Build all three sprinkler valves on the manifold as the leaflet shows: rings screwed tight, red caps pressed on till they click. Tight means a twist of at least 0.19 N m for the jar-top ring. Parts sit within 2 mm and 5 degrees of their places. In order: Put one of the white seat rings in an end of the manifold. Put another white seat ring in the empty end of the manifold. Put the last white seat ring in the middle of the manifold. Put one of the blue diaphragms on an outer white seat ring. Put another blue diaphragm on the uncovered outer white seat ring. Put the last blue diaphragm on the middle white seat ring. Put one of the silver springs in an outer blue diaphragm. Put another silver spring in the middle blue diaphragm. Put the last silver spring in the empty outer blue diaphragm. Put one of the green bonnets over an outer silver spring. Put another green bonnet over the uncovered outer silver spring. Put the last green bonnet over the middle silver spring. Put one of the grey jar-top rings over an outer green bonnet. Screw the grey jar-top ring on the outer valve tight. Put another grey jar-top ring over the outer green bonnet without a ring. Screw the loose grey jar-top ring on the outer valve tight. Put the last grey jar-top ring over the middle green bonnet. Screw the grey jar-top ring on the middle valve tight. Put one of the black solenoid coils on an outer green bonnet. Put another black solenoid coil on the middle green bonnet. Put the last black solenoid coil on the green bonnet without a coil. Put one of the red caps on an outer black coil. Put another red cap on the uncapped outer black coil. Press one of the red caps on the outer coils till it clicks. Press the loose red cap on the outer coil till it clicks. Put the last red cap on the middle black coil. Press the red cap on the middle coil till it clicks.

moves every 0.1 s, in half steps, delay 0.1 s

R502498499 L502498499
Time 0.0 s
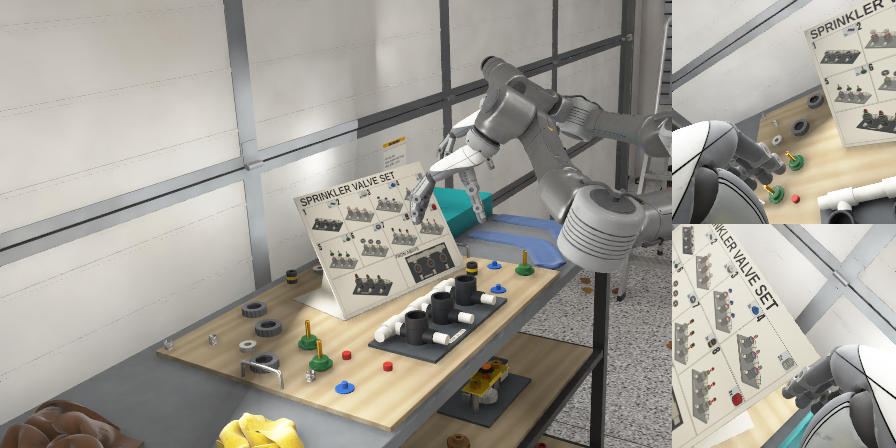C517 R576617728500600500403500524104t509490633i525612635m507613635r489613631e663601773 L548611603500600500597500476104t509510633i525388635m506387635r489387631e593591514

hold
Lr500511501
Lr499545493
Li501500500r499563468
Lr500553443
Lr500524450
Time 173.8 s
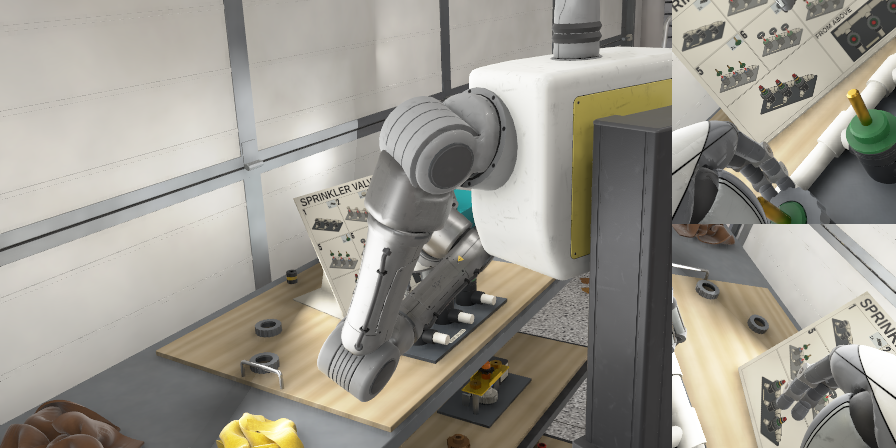C517 R545634656500600500400500503076t511505634i526597636m507597636r489543571e657577643 L530661607500600500557500418055t513485634i526414636m507414636r489457571e499640516

L499498497500566500500t501484498i499507499m500508498r500500497e414468487
L499498497501586498500t501479497i499510499m500510498
L499498497501598498500t501480497m500510498r500500497
L499498497501604498500t501479497i499511499m500511498r500500497e374412510
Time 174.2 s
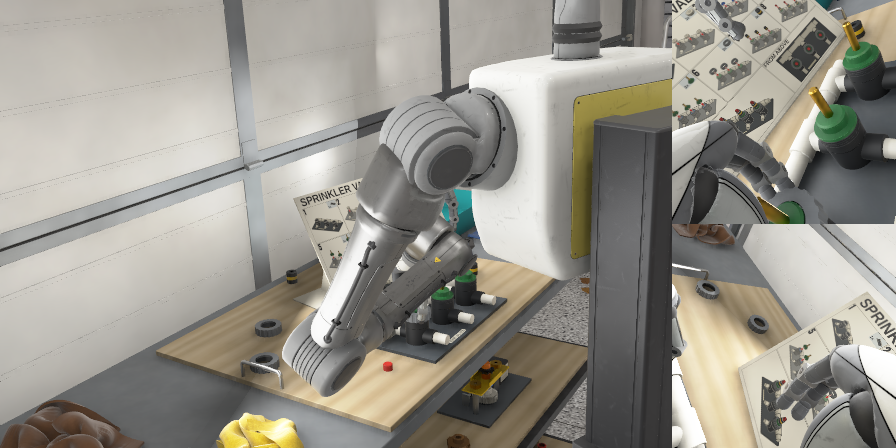C517 R545634656500600500400500503076t511505634i526597636m507597636r489543571e657577643 L530661607499600500517500401053t513484634i526415635m507415635r489457569e484634514

L499498497501606498500t501479497r500500497
L500498496499604497500t501479497r500499497
L500498496499604497500t501479497r500499497
L499498497497604497500t501479497r500499497
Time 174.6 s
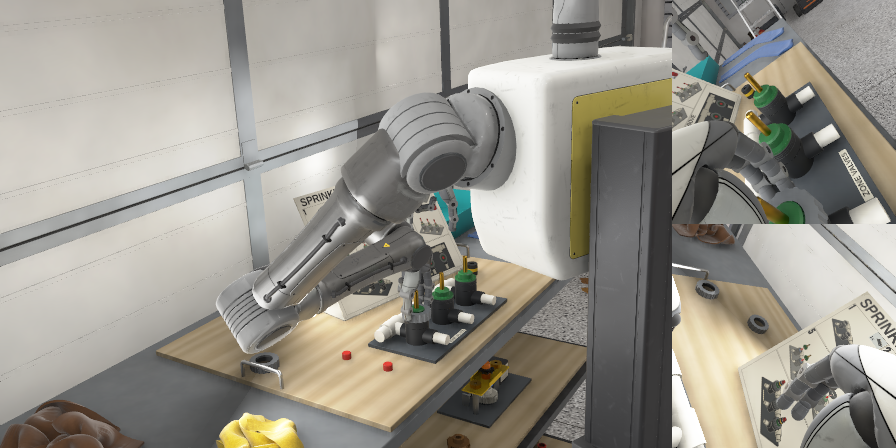C517 R545634656500600500400500503076t511505634i526597636m507597636r489543571e657576643 L530661607498600500445499416052t513484634i526415635m506415635r489456565e460614519

L499498497497604497500t501479497r500499497e463372602
L499498497499604497500t501479496
L499498497499604497500t500479496r500499498
L499498497498604499500t500479496r500498499
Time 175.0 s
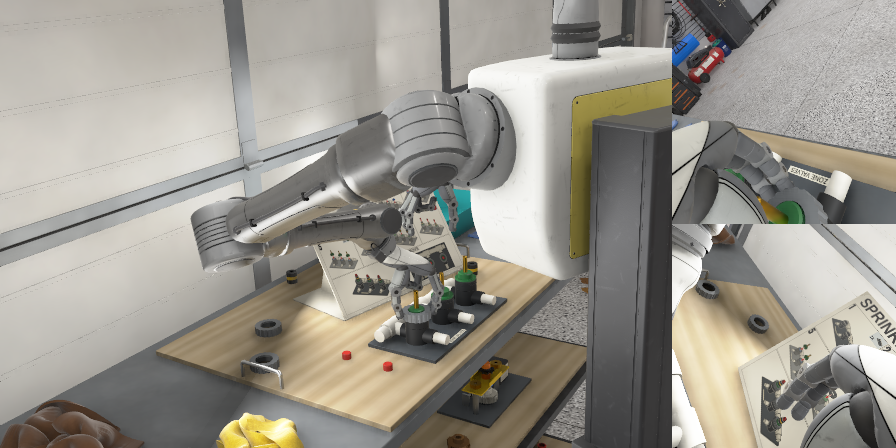C517 R545634656500600500400500503076t511505634i526597636m507597636r489543571e657576643 L530661607499600501403499476052t513483634i526415635m506415635r489455561e451589538

L502498496497606501500t500480496
L502498496497606501500t500480496
L502498496497602501500t500479497
L500498496497588501500t500479497
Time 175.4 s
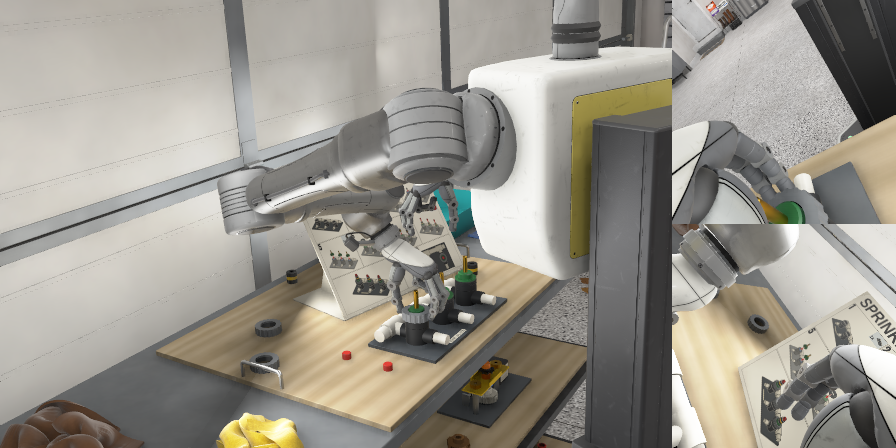C517 R545634656500600500400500503076t511505634i526597636m507597636r489543571e657576643 L530661607500600501413500549052t513484634i526415635m506415635r489453560e461583555

L500498496497570501500t500479497
L500498496499548502500t500478496i499509499
L500498496499530502500t500478496
L500498496499516502500t500478496
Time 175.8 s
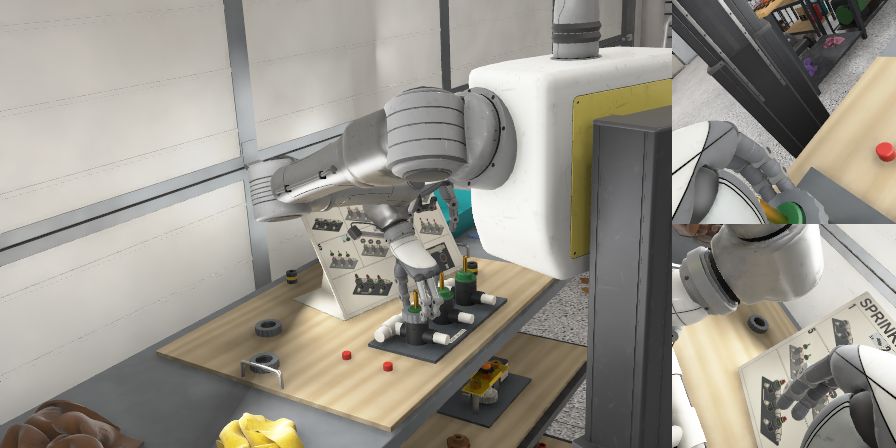C517 R545634656500600500400500503076t511505634i526597636m507597636r489543571e657576643 L530661607501600500446500584052t513484634i526416635m507416635r489453560e471582565

Lt500478496
Lt500478496
Lt500478496
Lt500484497i500507499m500507498
Lt500494500i500502500m500503500
L500498496500498500500t500501500i500499500m500499500
